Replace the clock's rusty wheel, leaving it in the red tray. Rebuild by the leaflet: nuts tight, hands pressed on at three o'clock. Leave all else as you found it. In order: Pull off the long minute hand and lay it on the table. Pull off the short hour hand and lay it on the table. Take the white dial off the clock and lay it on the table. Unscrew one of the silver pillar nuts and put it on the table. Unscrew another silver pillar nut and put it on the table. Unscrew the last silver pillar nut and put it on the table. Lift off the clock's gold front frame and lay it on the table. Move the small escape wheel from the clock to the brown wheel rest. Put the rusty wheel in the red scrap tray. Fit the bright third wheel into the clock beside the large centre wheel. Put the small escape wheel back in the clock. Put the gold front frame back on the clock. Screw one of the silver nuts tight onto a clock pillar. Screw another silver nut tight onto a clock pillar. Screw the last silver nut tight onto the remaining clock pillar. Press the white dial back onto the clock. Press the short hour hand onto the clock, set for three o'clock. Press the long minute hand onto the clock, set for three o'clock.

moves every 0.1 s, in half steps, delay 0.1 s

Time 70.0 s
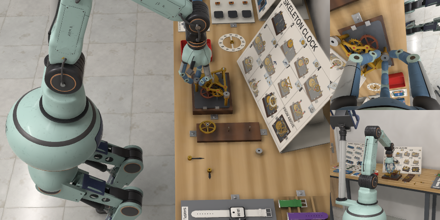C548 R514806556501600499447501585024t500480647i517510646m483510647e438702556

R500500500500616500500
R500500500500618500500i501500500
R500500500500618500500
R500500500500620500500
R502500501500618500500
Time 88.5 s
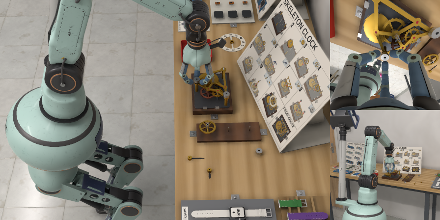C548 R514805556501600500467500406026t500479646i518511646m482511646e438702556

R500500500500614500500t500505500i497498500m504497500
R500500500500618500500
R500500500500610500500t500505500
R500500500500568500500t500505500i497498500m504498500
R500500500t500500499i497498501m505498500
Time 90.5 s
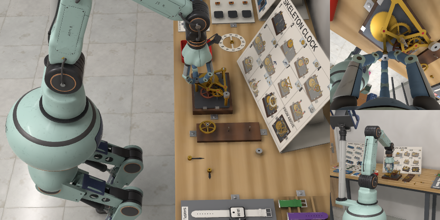C548 R514805556501600499539499408014t500486646i513508646m487507646e438702556

R501498498500384500500
R501498498500382500500t500511495i489490493m514495493
R500500500500382500500
R502500501500386500500
R502500501500386500500
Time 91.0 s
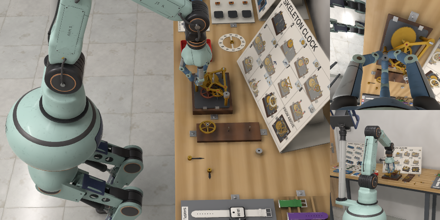C548 R514805556501600500600499494014t500485647i513508646m487507646e438702556

R502500501499384502500
R500500500499384502500
R500500500502384501500
R499500502502382501500
R499500502500384500500
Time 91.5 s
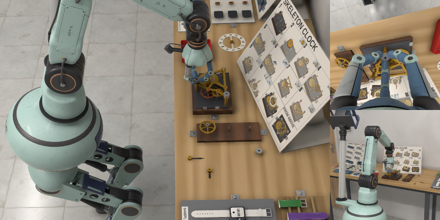C548 R515805556501600500549500587014t500485647i513508646m487507646e438702556

R499500502500386500500
R499500502500386500500
R499498502500386500500
R498498499500386500500
R498498499500388500500i487492492
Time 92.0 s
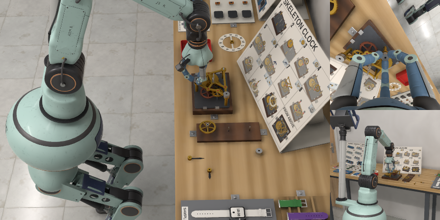C548 R515805556501600500445501584014t500485647i514507646m488508646e438702556

R500496500500390500500
R498496499500398500500
R498498499500438500500
R500500500500478500500
R500500500
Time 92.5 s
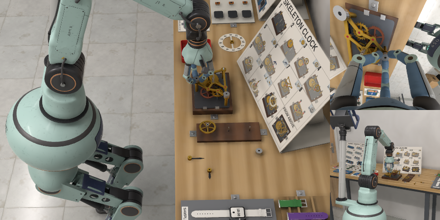C548 R515805556501600500404501528014t500486647i514507646m488508646e438702556

Rt500509496i488493494m510494495
R498496499500502500500t500507497i490494495m508495496
R498482499500512500500
R502464494500526500500
R511452469500554500500
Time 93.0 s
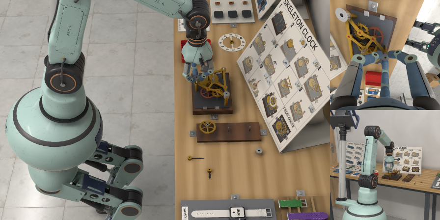C548 R515800555501600500407501537014t500485647i514508646m487507646e436701556

R520452439500582500500
R526470416500594500500t500509496i489493494m510495495
R531490405500600500500t500510495i487493492m511494494
R533498401499600502500t500511495i486492492m512493493
R532500399499600502500
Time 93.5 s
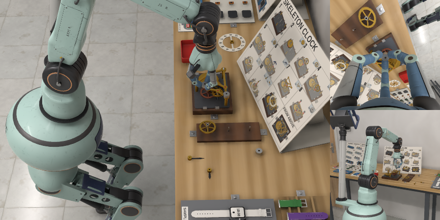C548 R522793533500600500470500595014t500485647i513508646m487507646e442703553

R531500398498602499500m513494493
R531500398498600499500
R531502400497600501500
R532502399499602502500
R532500399500602500500
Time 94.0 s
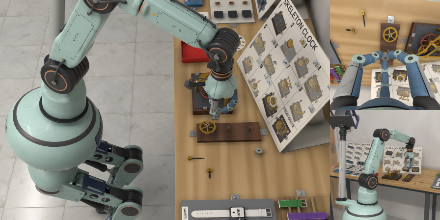C548 R530793505500600500562500579014t500486647i513508646m487507646e455710542

R531504400498602499500
R528524405497602501500
R524546418497602501500
R516574448498602499500
R507592478498600499500
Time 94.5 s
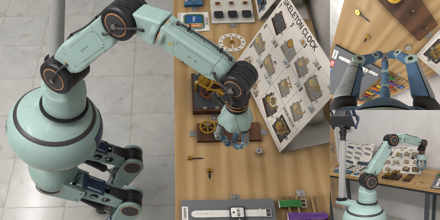C548 R537803482500600500600500493014t500486647i513508646m487507646e467722529

R502592494498592499500
R500580500498576499500
R499558502500544500500
R501538503500518500500t500508496i490493494m510496495
R502516501t500503499i497498499m503499499
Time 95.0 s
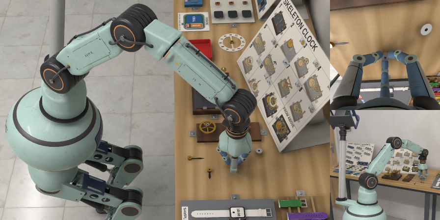C548 R538822481500600500580500440014t500486647i513508646m487507646e471727526

Rt500499500i501501500m499500500
Rt500497500i502501500m497501500
Rt500495500i504502500m496502500
Rt500492500i506503500m494503500
Rt500495500i504502500m496503500
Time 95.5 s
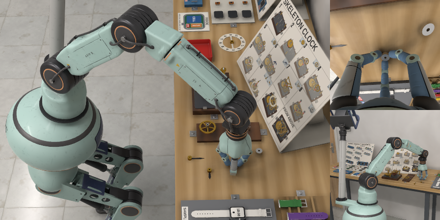C548 R538822481501600499580499440024t500480647i518511646m483509646e471727526

hold
hold
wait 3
R500470500500514500500
R500436500500534500500
R499410502500558500500
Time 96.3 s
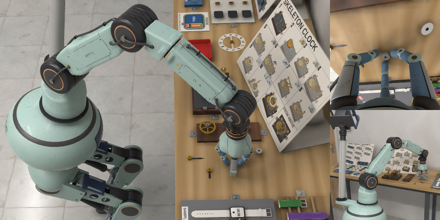C548 R538818481501600499575499434029t500477647i520512646m481511646e470725527

R498402506500576500500
R500410529500584500500
R499426555500586500500
R498454581500586500500
R500482597502586501500
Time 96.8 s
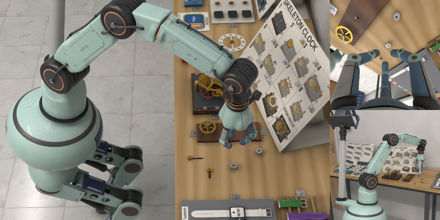C548 R537795490501600499511499401029t500477647i520512646m481511646e463717536

R500496604502586501500
R500500604502586501500
R500500604502588501500
R500500604500588500500
R498506603500586500500
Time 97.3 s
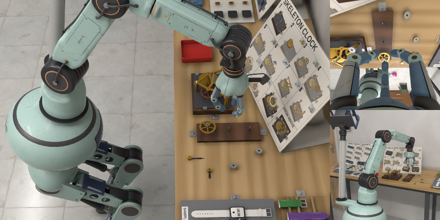C548 R537794518501600499433500425029t500477647i520512646m481511646e457711547

R499514598501584498500
R500534575503576499500
R501550549502566501500
R500550522502540501500
R500538507t500506500i496498500m504497500
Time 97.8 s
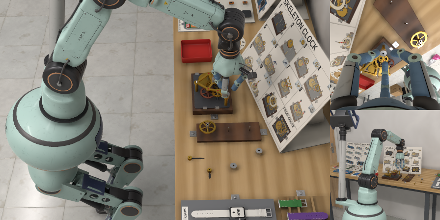C548 R537802539500600499401500485029t500477647i520512646m481511646e457710552

R499520502500504500500
Rt500506500i496498500
Rt500506500i496497500m504498500
Rt500506500i496498500m504498500
Rt500500499i496497500m504498500
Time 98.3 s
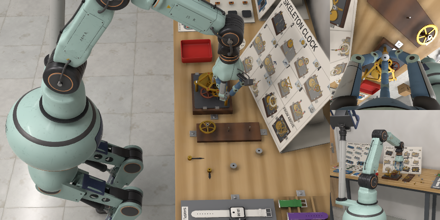C548 R537806539501600499401501489017t500484648i515509647m485508647e458711552

R498500499t500503498i499499499m502499499
Rt500508496i494496496m506496496
Rt500513495i489494494m511494494
Rt500514494i487492493m514493492
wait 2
R498500499500450500500
R498498499500400500500
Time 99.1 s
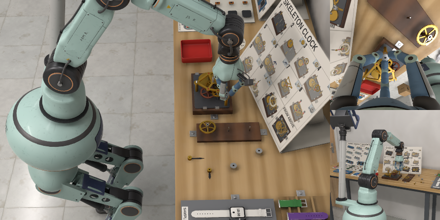C548 R537806539501600499401501484014t500486647i513508646m487507646e458711552

R498498499500382500500
R499500497500382500500
R499500497500382500500
R499498497500382500500
R501498498500382500500
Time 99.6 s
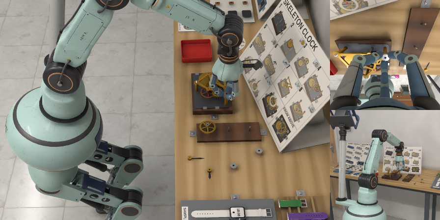C548 R537806539501600499470500405013t500486647i513509646m487506646e458711552

R501500498500382500500
R501500498500380500500
R501498498500382500500i489490493m514495493
R501498498500384500500
R501500498500380500500
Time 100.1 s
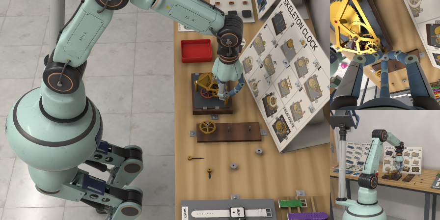C548 R537806539501600500573499431013t500486647i513508646m487506646e457711552

R503500499500382500500
R502498501500384500500
R502498501500380500500
R502500501500384500500
R502500501498384499500
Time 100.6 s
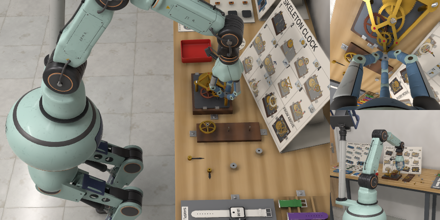C548 R537806539501600500593499536013t500486647i513508646m487507646e458711552

R501498503498382499500
R499498502500382500500
R499500502500382500500
R499500502500382500500
R499498502500384500500t500509496i491493495m511496495
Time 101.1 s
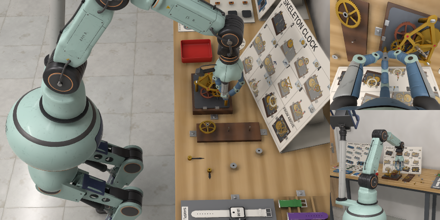C548 R537806539501600500497500600013t500486647i513508646m487507646e458711552

R499500502499382502500t500503499i497498499m504499499
R499500502499392502500t500499500i501501500m499501500
R497500501500432500500t500497500i503501500m497502500
R498500499500484500500t500495499i505502499m496503499
R500500500500546500500t500494499i505502500m496504500
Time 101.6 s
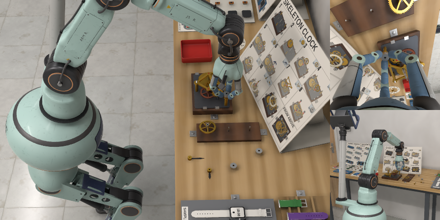C548 R537806539501600499431501573020t500482647i516509646m484508646e458711552

R500500500500594500500i502501500
R500500500500614500500t500498500m499501501
R500500500500616500500
R500500500500618500500t500501500i500500501
R500500500500616500500
